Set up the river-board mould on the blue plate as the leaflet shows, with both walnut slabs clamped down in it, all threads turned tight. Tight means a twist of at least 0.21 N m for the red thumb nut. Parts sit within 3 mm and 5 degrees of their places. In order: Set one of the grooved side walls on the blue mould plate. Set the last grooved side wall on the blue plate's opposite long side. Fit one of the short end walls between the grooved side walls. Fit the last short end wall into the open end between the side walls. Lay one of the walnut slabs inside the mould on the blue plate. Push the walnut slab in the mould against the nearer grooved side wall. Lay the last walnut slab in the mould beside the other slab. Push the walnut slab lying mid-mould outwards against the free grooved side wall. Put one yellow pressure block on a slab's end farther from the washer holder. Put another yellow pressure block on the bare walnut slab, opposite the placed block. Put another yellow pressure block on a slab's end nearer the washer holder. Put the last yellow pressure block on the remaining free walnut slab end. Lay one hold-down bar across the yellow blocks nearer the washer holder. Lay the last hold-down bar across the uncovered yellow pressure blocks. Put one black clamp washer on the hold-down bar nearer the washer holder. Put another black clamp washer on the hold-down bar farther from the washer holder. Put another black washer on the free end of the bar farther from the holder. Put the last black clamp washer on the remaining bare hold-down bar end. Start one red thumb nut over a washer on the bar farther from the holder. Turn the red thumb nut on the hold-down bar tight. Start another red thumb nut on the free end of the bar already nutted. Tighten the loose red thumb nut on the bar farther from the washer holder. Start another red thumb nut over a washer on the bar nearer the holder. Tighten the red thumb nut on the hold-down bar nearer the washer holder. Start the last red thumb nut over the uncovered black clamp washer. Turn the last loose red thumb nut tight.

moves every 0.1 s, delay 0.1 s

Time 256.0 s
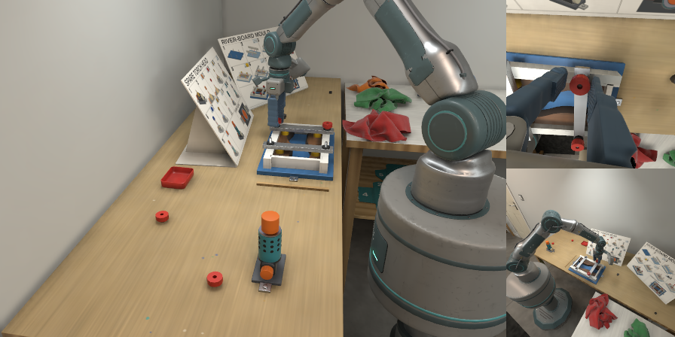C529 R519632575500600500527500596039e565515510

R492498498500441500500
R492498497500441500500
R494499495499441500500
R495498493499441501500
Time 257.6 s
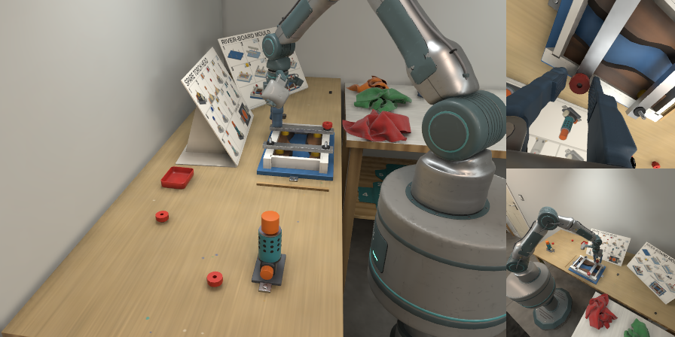C529 R519632567500600500518500402039e565511505

R509498503499442500500
R507498505500441499500
R505499507500441499500
R503499507500441499500
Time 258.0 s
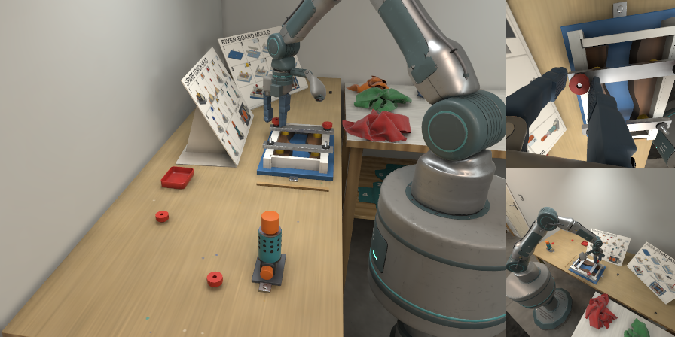C529 R522632569500600500588500453039e566511506

R501499507500441500500
R499498506500446500461
R499498503501467500500
R500498500501488500500
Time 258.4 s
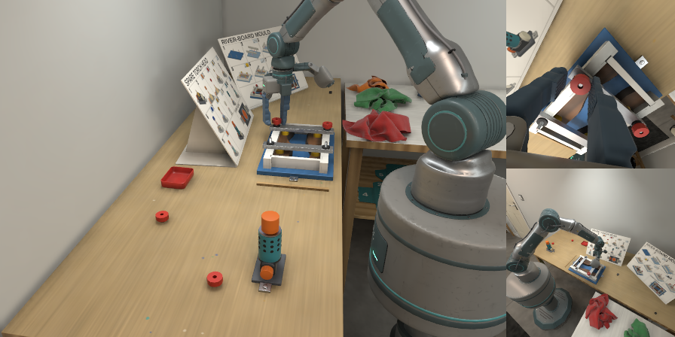C529 R522632572500600500595500532039e566512509

R500498499
R501498499500505500500
R501498496500526500500
R501498493501547501500
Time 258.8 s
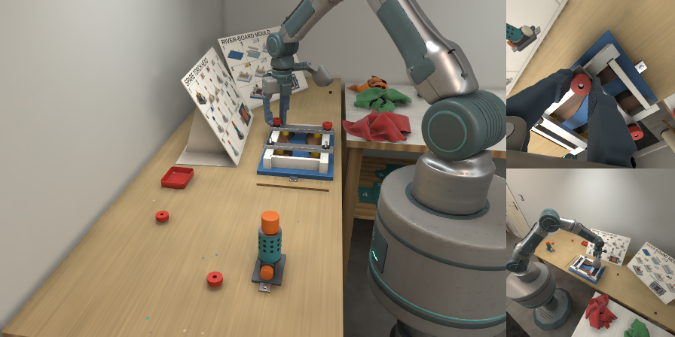C529 R522632572500600500596500529030e566513508

R500498492501557501500
R499498492500559501500
R497498492499559501500
R496498493500559501500
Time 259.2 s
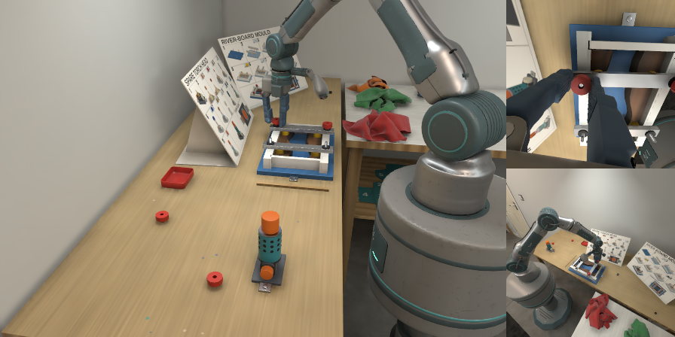C529 R521632569501600501585500447030e566511507

R495498495500559501500
R494498496500559501500
R493498498501559501500
R493498499501559501500
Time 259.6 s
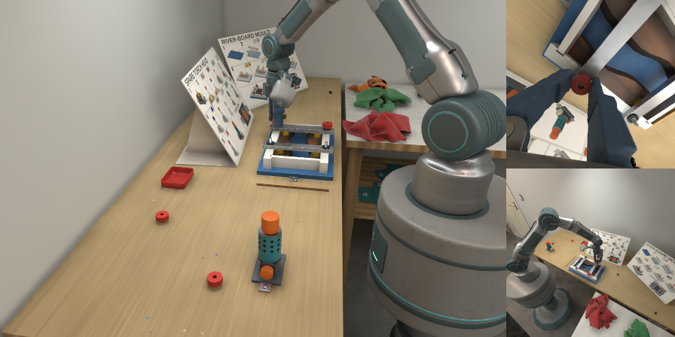C529 R519632567501600500511499401030e564511506

R494498501501558501500
R494498503502558501500
R495498504502559501500
R497498505502559500500
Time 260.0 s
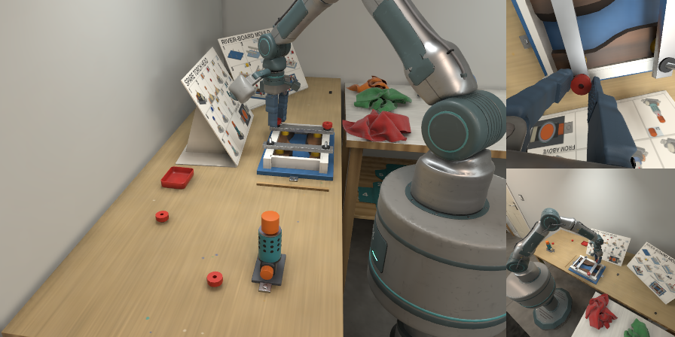C529 R515632569500600499430500429030e563513507

R498498506502559500500
R500498506502559500500
R501498506501559500500
R503498506501558500500
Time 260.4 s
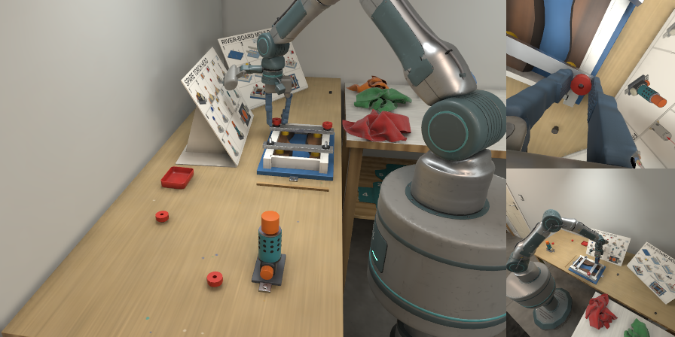C529 R514632572500600499401500511030e562515508

R505498505501558500500
R506498504501559499500
R507498503501559499500
R508498502501559499500
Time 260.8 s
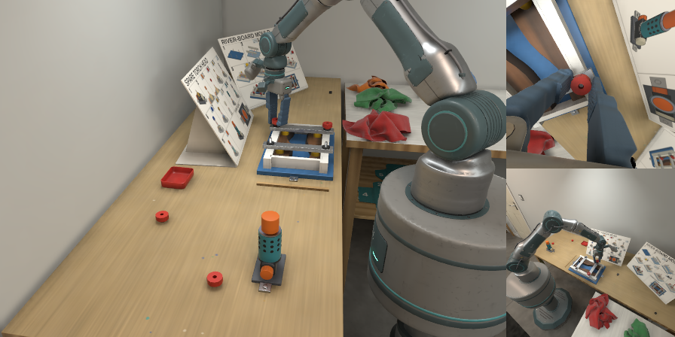C529 R516632574499600499446500584030e563516510

R508498500501559499500
R508498498501559499500
R508498497501558499500
R507498496501554499510
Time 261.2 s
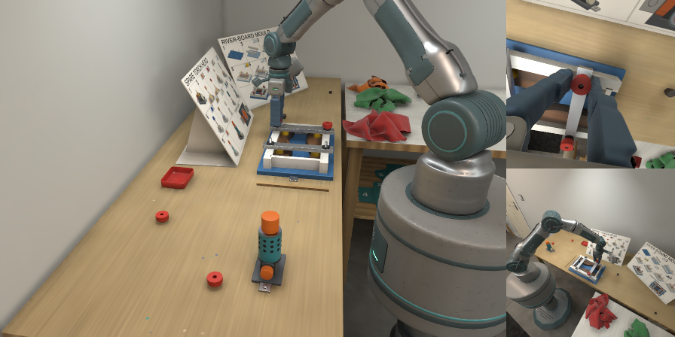C529 R520632575499600500533501594030e565515510

R504498496501534499508
R502498498500512499500
hold
hold
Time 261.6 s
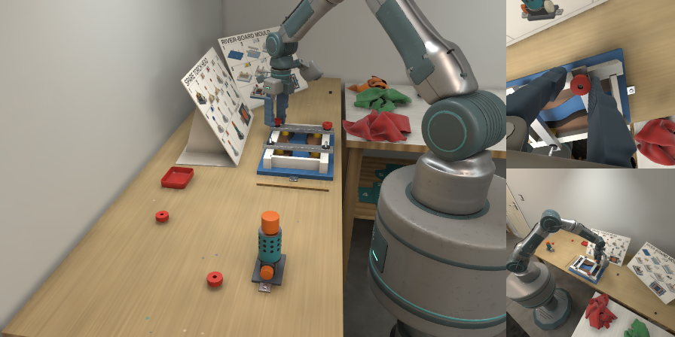C529 R521632574499600500569500573038e566514509

hold
hold
hold
R498499501500475500500
R495499503500450500500
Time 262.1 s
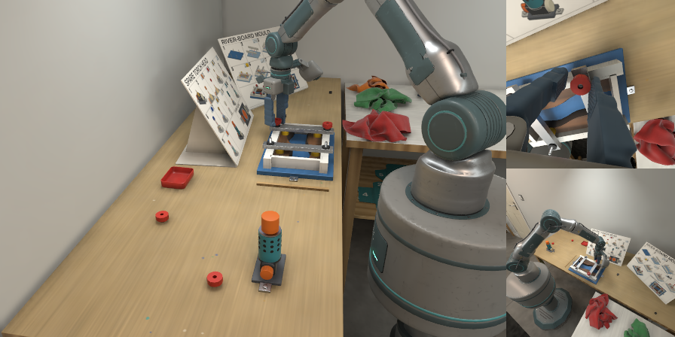C529 R521632574500600500565500576038e566514510

R493499503500441500500
R493498501500441500500
R493498499500441501500
R493499496500441501500
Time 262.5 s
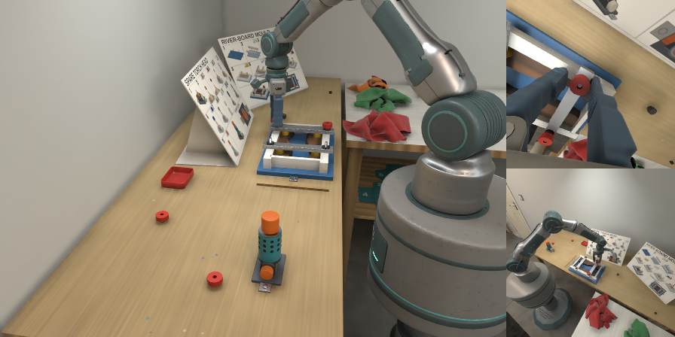C529 R517632575500600500482500598038e564516510

R494499494500441500500
R494498493500442500500
R496498492499442501500
R498498491499441501500
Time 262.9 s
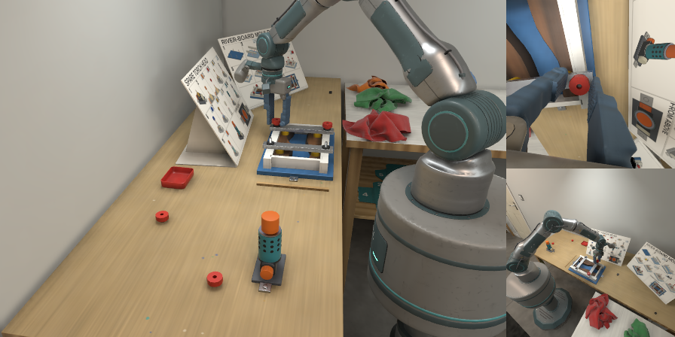C529 R514632573500600500412500547038e562516509

R500499490500441500500
R501498490500442500500
R504498491499442500500
R506498492499441500500
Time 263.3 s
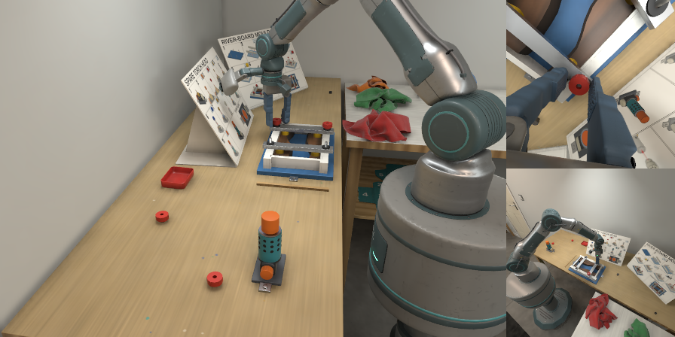C529 R514632569500600500408500461038e562514507

R507499493499441500500
R508498494499441500500
R509498496499441500500
R510498498500442500500
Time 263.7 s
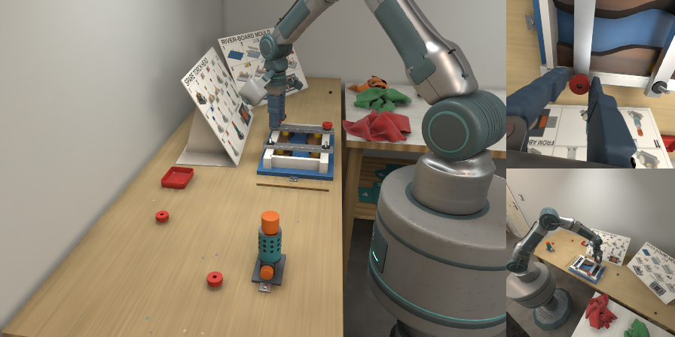C529 R517632567500600500474500403038e563512506

R510499500500442500500
R509499501500441499500
R508499503500441499500
R507498505500441499500
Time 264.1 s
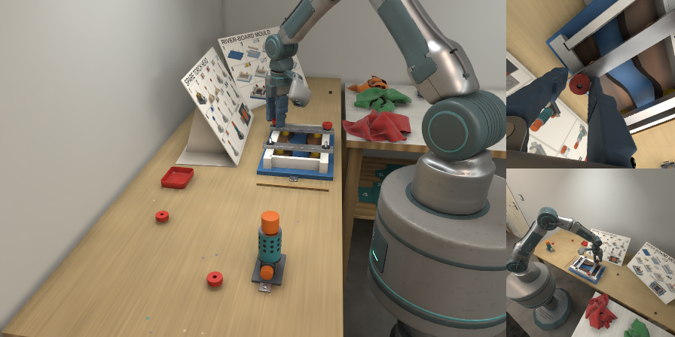C529 R521632568500600500559501419038e566511506

R506498506500442499500
R504499507500442500500
R501499508500441500500
R499499507500445500462
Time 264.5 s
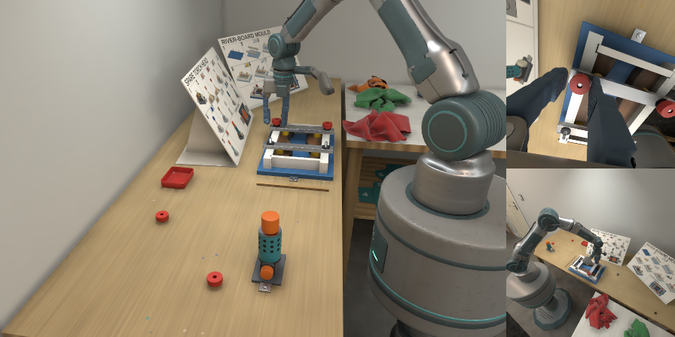C529 R523632571499600500600501495038e567511507

R498498503500466500500
R500498500
R501498499501499500500
R501498498501504500500
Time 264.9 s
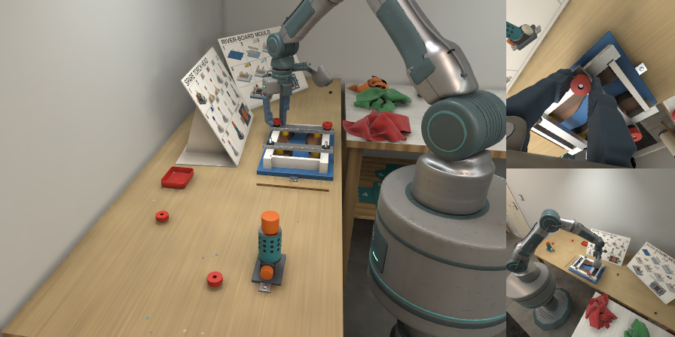C529 R522632573500600500593500536030e566513509

R501498495501525500500
R501498492501548500500
R500498491500557500500
R498498491499558500500
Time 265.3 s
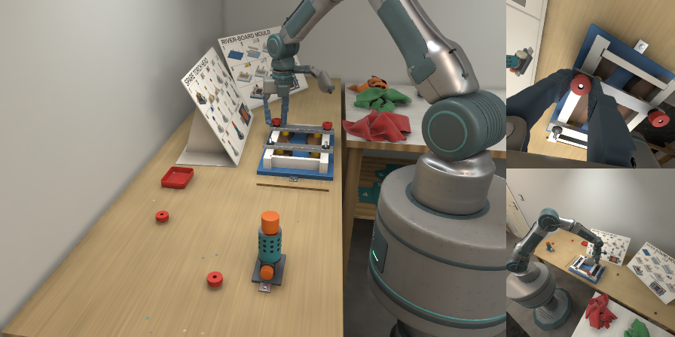C529 R522632571500600501599500489030e566512508

R497498492500559501500
R495498493500559501500
R494498494500558501500
R493498496500558501500
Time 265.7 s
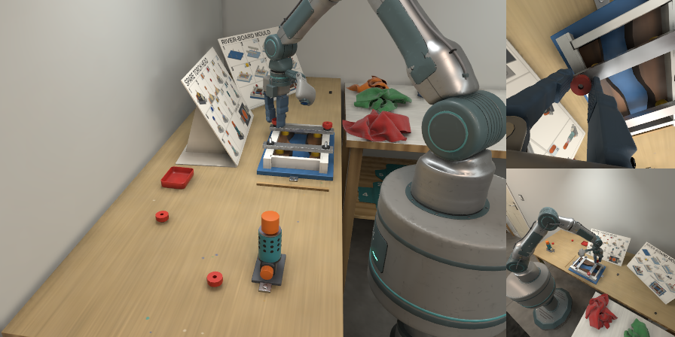C529 R520632568501600500553500415030e565511506

R493498498501559501500
R493498499501559501500
R493498501501558501500
R494498503502558501500
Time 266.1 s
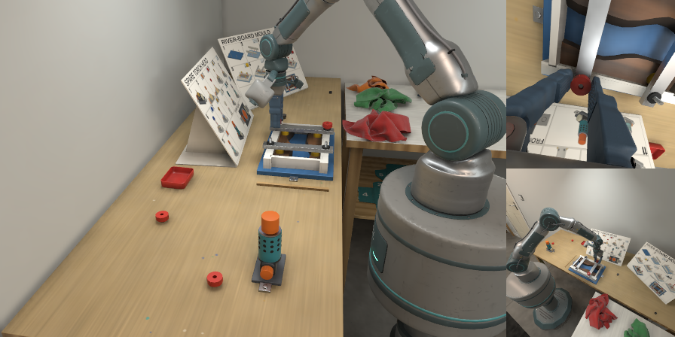C529 R517632567501600499467500406030e563512506

R495498504502559501500
R496498506502559501500
R498498506502559500500
R500498507502559500500
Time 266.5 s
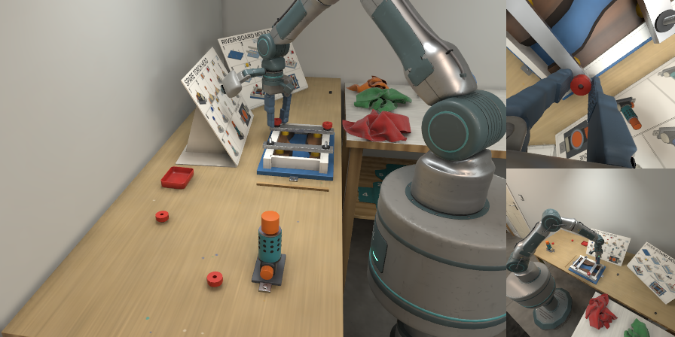C529 R515632570500600499406500467030e562514508

R501498507502558500500
R503498506501558500500
R505498506501559500500
R506498505501559499500
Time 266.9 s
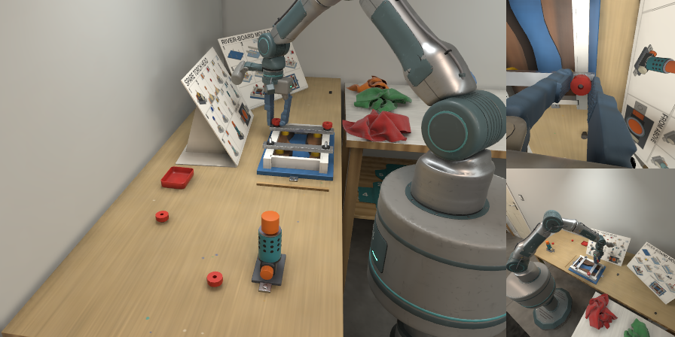C529 R515632573499600499415500553030e563516509

R507498503501558499500
R508498502501558499500
R509498500501559499500
R509498498501559499500
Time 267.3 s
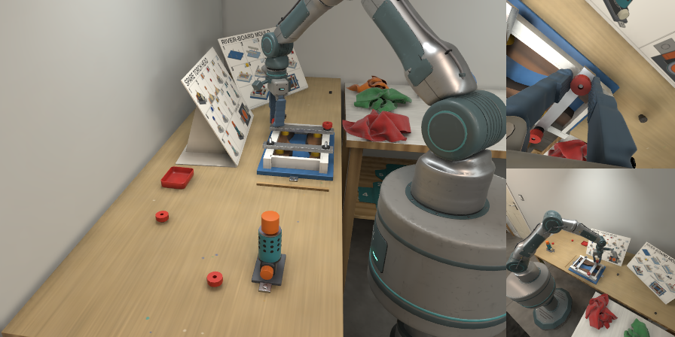C529 R518632575499600500488500599030e564516510

R508498496501559499500
R507498495501554499510
R505498496500533499508
R502498498500512499500
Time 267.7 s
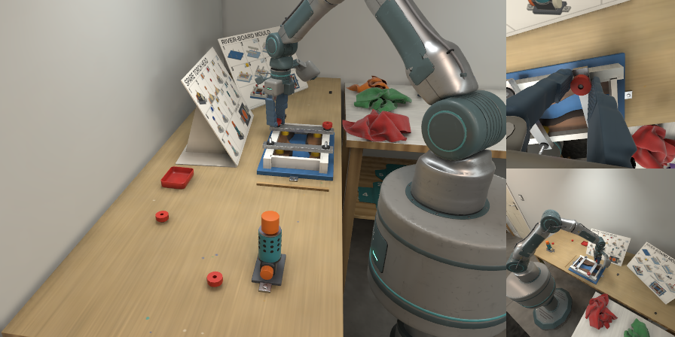C529 R521632574499600500565501576031e566514510

hold
hold
hold
R498498501500475500500
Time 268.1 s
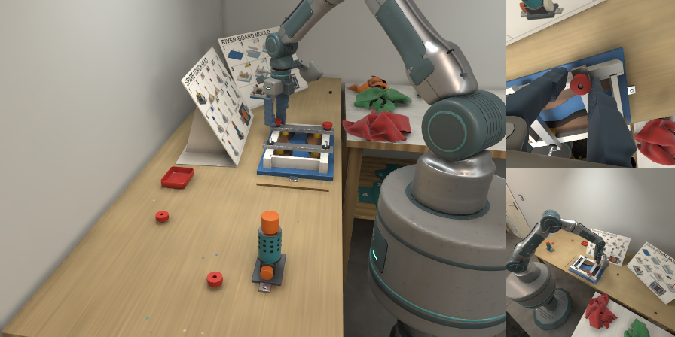C529 R521632574500600500568500573038e565514510

R495498504500452500500
R493499504500443500500
R493499501500443500500
R493498498500444501500
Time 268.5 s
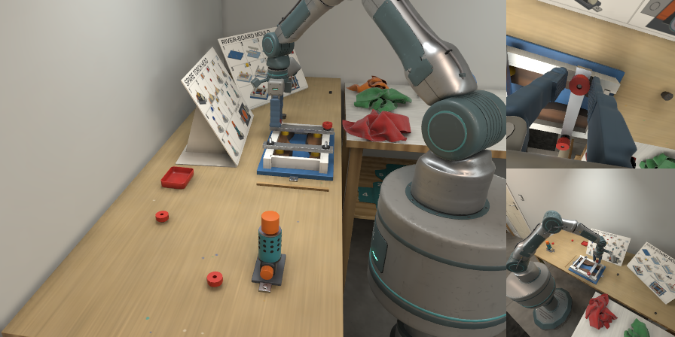C529 R518632576500600500507500600038e564516511

R493498496500444501500
R494499495500444500500
R495499494500444500500
R496498492500444501500
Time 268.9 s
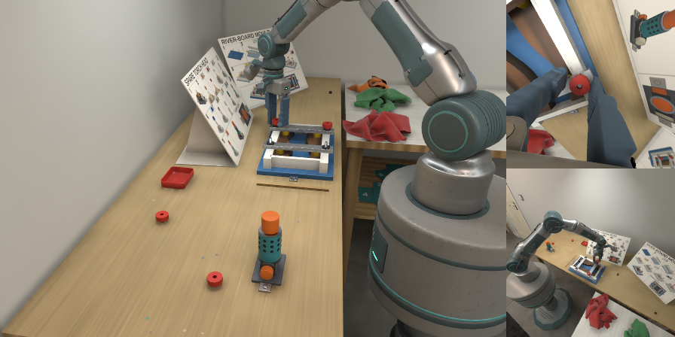C529 R515632574501600500429500571038e562516510

R497498491499443501500
R499498491499443500500
R501499491500444500500
R503498491500444500500
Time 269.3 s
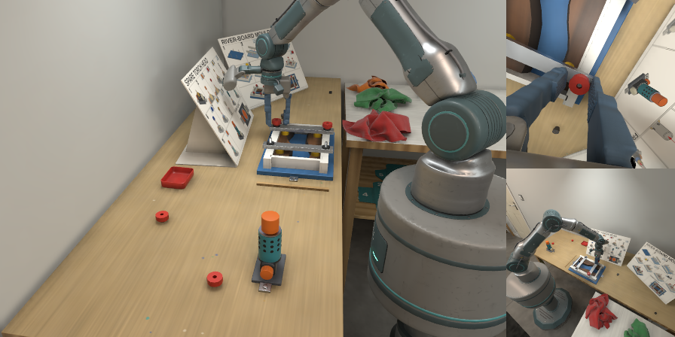C529 R514632571500600500400500492038e562515508

R505498491499444500500
R506498492499444500500
R507499493499444500500
R508498495499444500500
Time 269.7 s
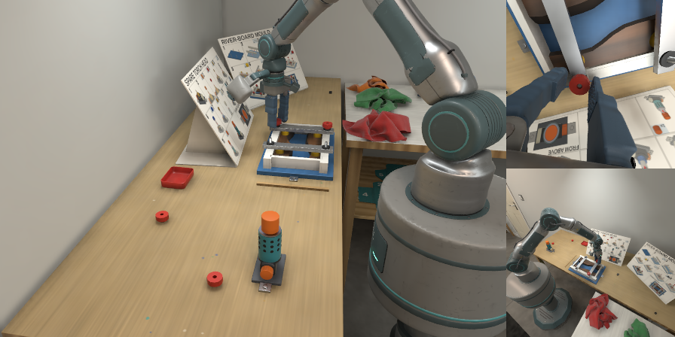C529 R516632568500600500441500419038e563513506

R509499497500444500500
R509498499500444500500
R509498500500444499500
R509499502500444499500
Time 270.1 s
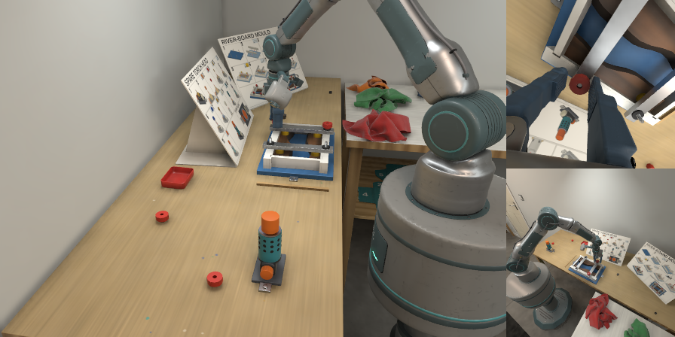C529 R519632567499600500522501403038e565511506

R508499503500444499500
R506499505500444499500
R503498506500447499462
R502499504500467500500
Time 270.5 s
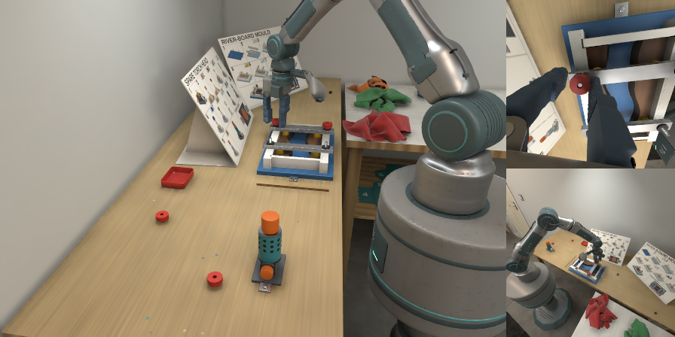C529 R522632569500600500588500453038e566511507

R501499501500489500500
hold
R501498499500505500500
R500498497500524500500
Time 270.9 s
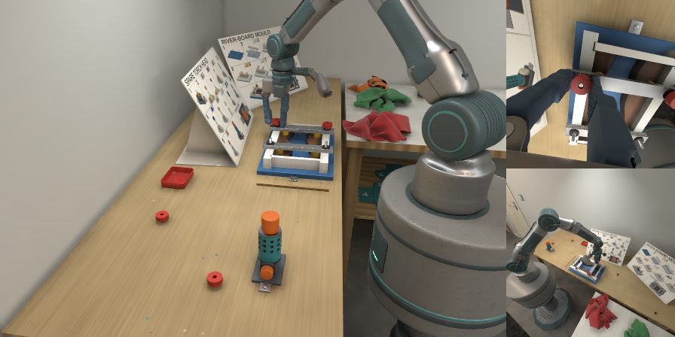C529 R522632570500600500595500470030e566512507

R498498494501544500500
R496499494501554500500
R495498495500555500500
R495498497500555501500
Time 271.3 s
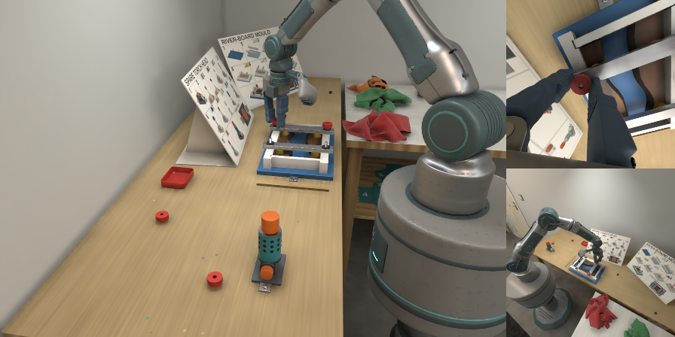C529 R520632568501600501557500418030e565511506

R494498498500555501500
R494498500500555501500
R495498502501555501500
R496498503501554501500
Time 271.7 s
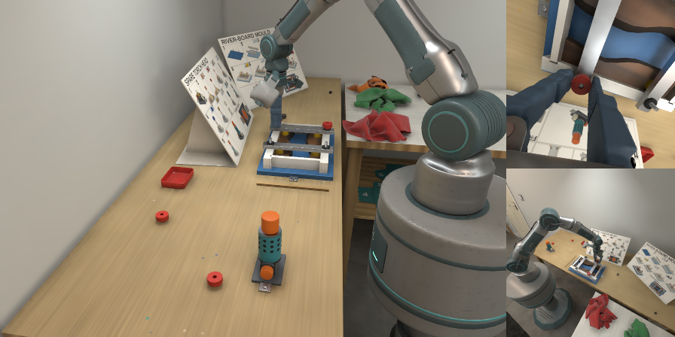C529 R517632567501600500478500403030e564512506

R497498504501554501500
R499498505502555501500
R500498505502555500500
R501498505501555500500
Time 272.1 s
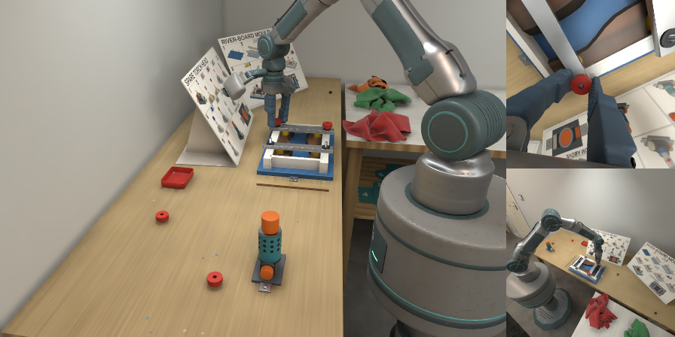C529 R515632569500600499413500451030e563514507

R502498506501556500500
R504498506501556500500
R505498505501556500500
R506498505501556500500
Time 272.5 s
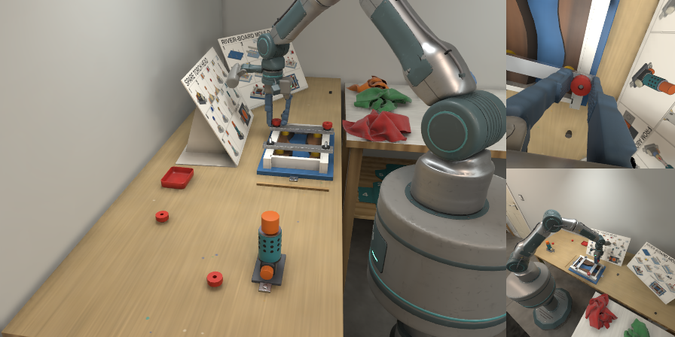C529 R515632572500600499405500530030e562515509

R508499504501553499500
R507499501500534499500
hold
hold
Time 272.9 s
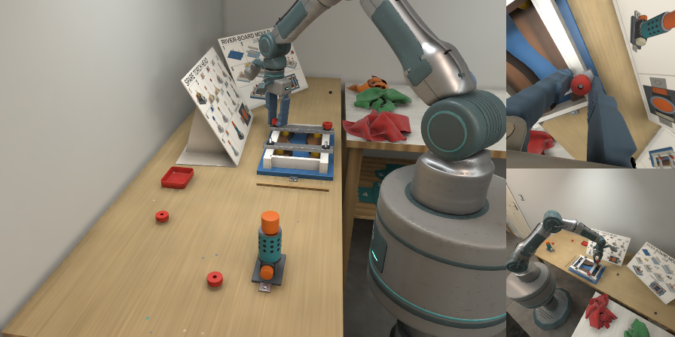C529 R516632574500600500438500578030e563516510

R503499497500502500500
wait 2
R504499498500516500500
R506499498500528500500
R506499498500522500500
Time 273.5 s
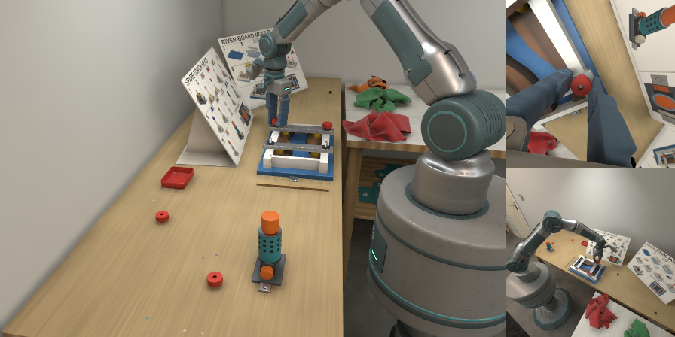C529 R516632574499600500445499584031e563515510

hold
hold
hold
R503499496499500499510
hold
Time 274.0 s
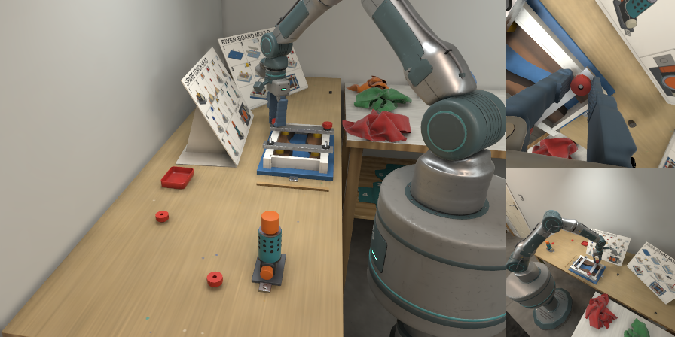C529 R517632575499600501462499592030e564515510

hold
hold
hold
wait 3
R502491498
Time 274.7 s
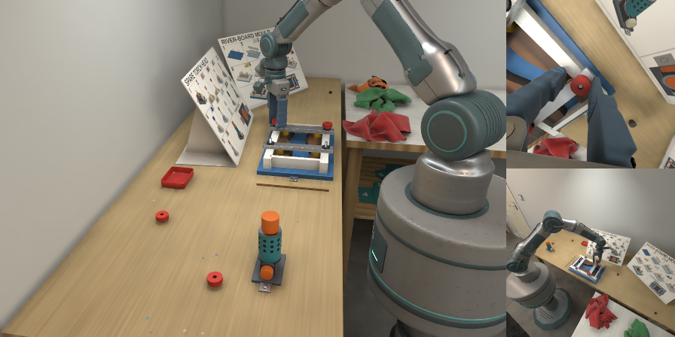C529 R517632575500600500462499593040e564515510

R501481500
R500463499500499500500
R499452496500498500500
R497448489500493500500
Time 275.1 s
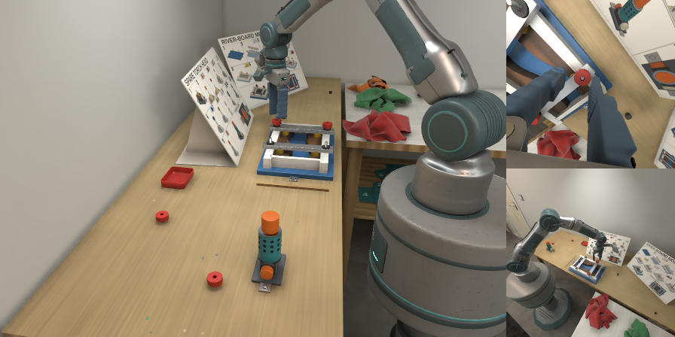C529 R517622575500600500462500592040e565513508

R495452480500487500500
R491466467500479500500
R488482456500473500500
R485494450499469500500
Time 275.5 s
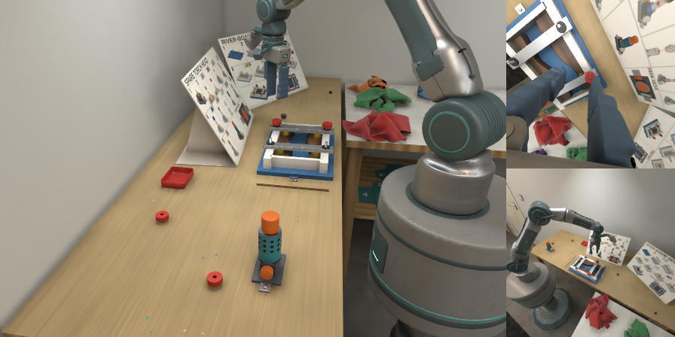C529 R513605564500600501440499580040e568503498

R484500448499468500503
R482503449499467500500
R481504449499467500500
R480505450499467500500
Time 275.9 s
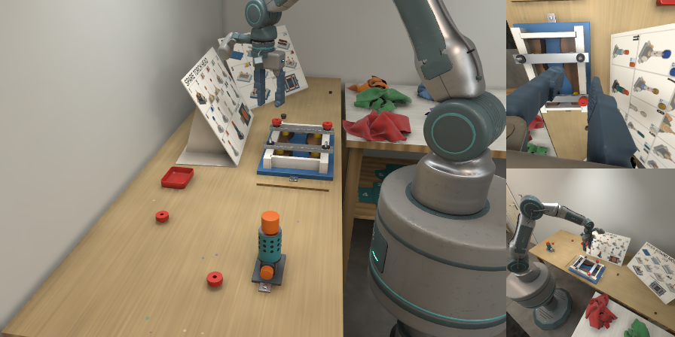C529 R506605542500600500409500542043e567497486

R479507450499467500500
R477507451500467500500
R476508451499468500500
R475509452499468500500
